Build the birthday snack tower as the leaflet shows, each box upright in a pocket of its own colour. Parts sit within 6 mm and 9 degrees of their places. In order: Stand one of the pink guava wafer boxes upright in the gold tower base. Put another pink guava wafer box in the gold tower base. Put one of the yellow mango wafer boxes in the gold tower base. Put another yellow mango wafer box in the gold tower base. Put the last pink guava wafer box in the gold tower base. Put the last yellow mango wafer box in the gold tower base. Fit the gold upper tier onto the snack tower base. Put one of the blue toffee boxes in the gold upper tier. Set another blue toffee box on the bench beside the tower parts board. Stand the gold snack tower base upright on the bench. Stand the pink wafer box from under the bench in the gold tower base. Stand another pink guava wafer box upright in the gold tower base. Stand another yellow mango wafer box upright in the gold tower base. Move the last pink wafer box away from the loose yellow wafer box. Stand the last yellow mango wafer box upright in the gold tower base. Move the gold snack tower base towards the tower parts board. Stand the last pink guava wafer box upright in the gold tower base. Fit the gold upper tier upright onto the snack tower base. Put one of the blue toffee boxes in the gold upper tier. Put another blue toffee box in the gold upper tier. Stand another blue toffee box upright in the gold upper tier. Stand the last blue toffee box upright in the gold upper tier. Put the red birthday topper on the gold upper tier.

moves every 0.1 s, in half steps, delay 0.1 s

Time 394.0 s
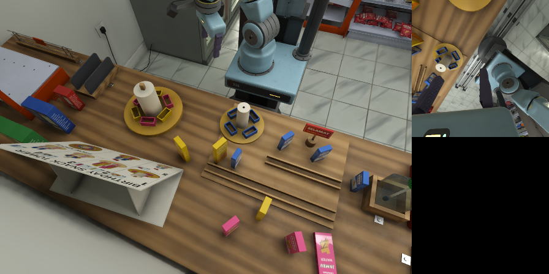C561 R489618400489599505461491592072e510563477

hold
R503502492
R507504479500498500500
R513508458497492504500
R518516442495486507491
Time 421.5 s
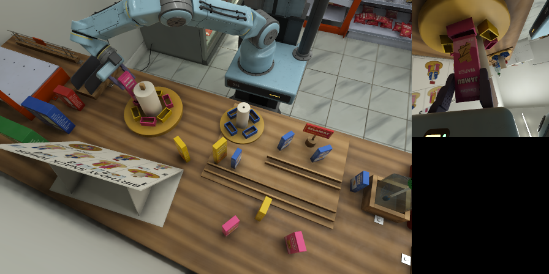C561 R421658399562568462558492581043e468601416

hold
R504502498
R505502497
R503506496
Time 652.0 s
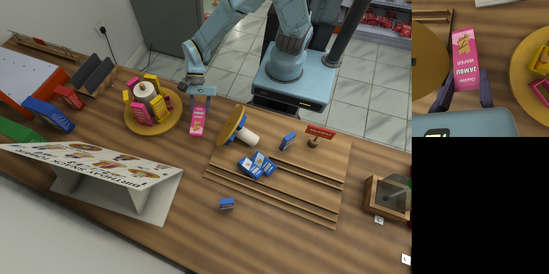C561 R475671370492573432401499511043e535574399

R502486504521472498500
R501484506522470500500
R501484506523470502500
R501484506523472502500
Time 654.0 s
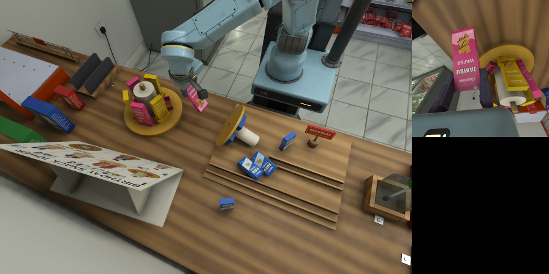C561 R470654377494599508444504417043e546573394

R486486507512470521500
R484486508511472521500
R483488506510472520500
R483488506510472520500
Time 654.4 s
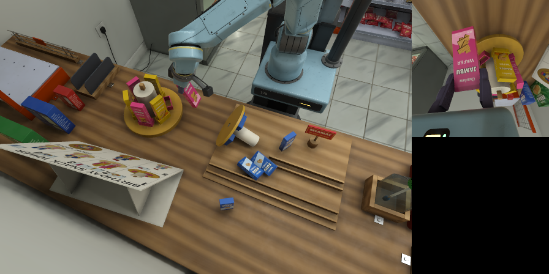C561 R467651379477596514463505407043e550571395

R483490506509472522500
R483490506507472523500
R483490506504472522500
R482492504504472522500
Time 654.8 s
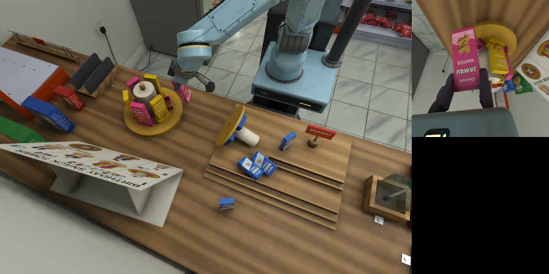C561 R463649380459590513483506402043e554569397

R480494505504472522500
R479496508503472523500
R481498507500472522500
R482500504498470523500
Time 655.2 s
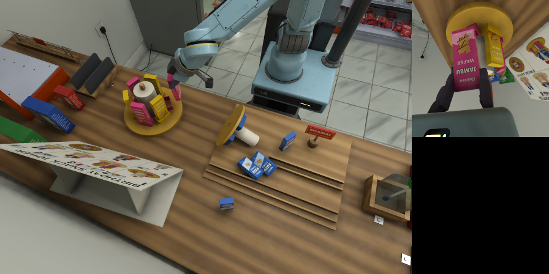C561 R458648382442582504504508400043e556567401

R482504504498472523500
R483510506496476520500
R485514505497478517500
R489522505497484513500
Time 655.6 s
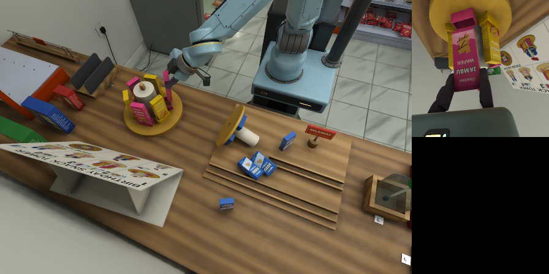C561 R454649383431572490523508403043e554565405

R495526503
R496522502499498503500
R500514500
hold
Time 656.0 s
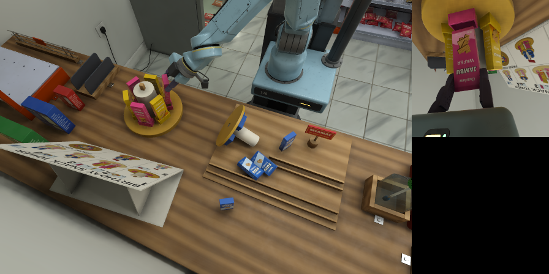C561 R453654383428568485528508404043e551566405

hold
hold
R497506499
R496512500499500498500
R497512499
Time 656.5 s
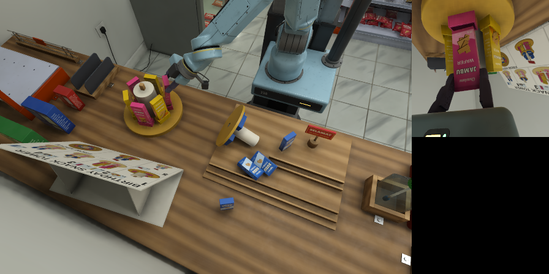C561 R453655383428568485528508404043e550567404

R502506499
R505504497
R504506498501498497500
R497510499499498489500
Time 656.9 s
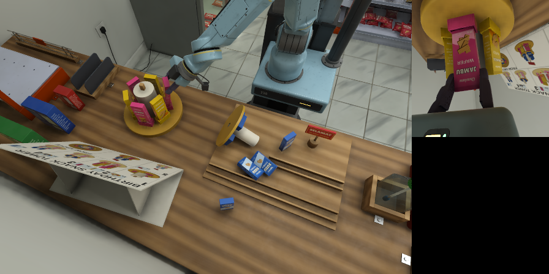C561 R453657383428568485528508404043e549567403

R487510502497500486500
R486512503496500482500
R486514503497500481500
R488512504496500484500
